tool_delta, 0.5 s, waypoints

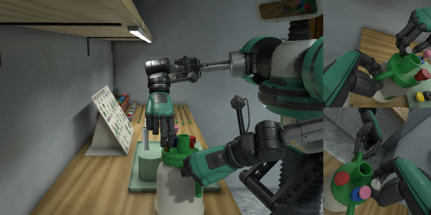R 13 254 771, 0 100 1, 7 1 -100, 18, tips 22 29 124, 24 65 125, 5 61 123, -10 43 56, -22 42 51. L 91 295 691, -8 58 81, 96 -17 21, 10, tips 14 -34 124, 24 -60 125, 5 -60 125, -10 -43 56, -22 -41 51. Base. Camera 474, 0 20 98, 100 -1 0

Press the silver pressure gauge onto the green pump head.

R501498500501501500504t500497501i500503500m500502500r500500500l501499501 L500499500500500500505t500503501i500497500m500497500r500500500l501500501 B500500500
